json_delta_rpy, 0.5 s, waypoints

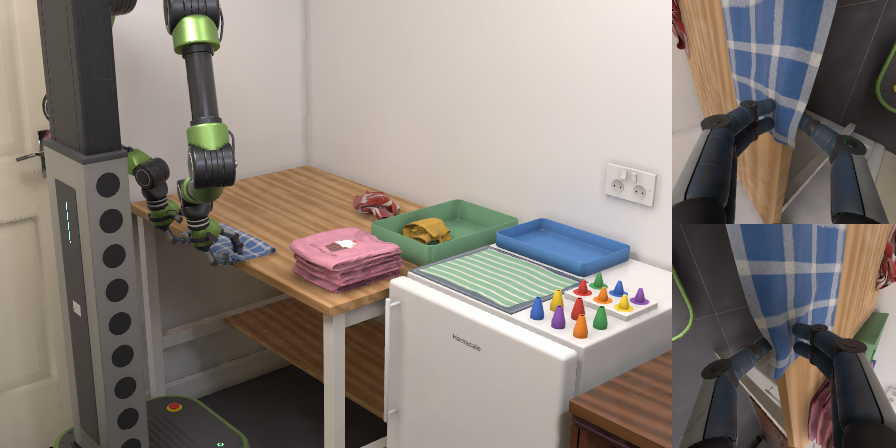R 238 -102 11, 72 0 -70, 70 0 72, 18, tips 0 -18 145, 12 17 147, -12 17 147. L 235 119 11, 72 1 -69, -69 0 -72, 18, tips 0 18 145, 12 -17 147, -12 -17 146. Base. Camera -1058 -2208 956, 58 74 -33, 78 -62 0

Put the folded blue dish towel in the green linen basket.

{"right": {"position": {"x": -4.8, "y": 0.2, "z": 3.1}, "rotation": {"roll": 0.4, "pitch": 0.0, "yaw": 0.2}, "grip": 0.01, "thumb": {"thumb_x": 0.0, "thumb_y": 9.2, "thumb_z": 0.0}, "index": {"index_x": 0.0, "index_y": -9.6, "index_z": 0.1}, "middle": {"middle_x": 0.0, "middle_y": -9.0, "middle_z": 0.1}}, "left": {"position": {"x": -4.0, "y": -0.6, "z": 2.6}, "rotation": {"roll": -0.4, "pitch": 0.3, "yaw": -0.5}, "grip": 0.01, "thumb": {"thumb_x": 0.0, "thumb_y": -9.1, "thumb_z": 0.1}, "index": {"index_x": 0.0, "index_y": 9.0, "index_z": 0.1}, "middle": {"middle_x": 0.0, "middle_y": 8.9, "middle_z": 0.1}}, "base": {"forward": 0.3, "left": 0.0, "turn_left": 0.0}}
